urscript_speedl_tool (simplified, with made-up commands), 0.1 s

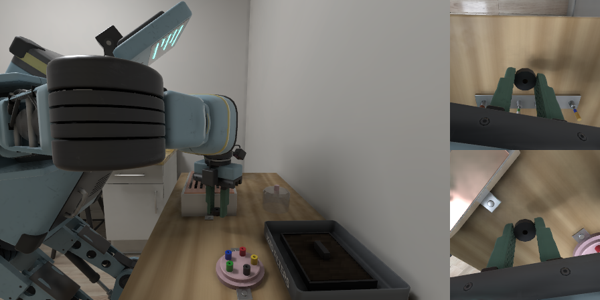R -15 242 503, 0 100 0, 87 0 -49, 27. L -60 243 940, 2 100 0, 99 -2 -15, 27. Base. Camera 1093, 0 18 98, 100 -2 0

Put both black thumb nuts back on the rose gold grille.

right: speedl(in_tool([0.022, -0.019, -0.189, -0.01, 0.01, -0.19]), a=5)
right: rq_move(221)
left: speedl(in_tool([-0.026, 0.007, -0.189, 0.00, 0.00, 0.00]), a=5)
left: rq_move(220)
set_base([0.000, 0.000, 0.00])
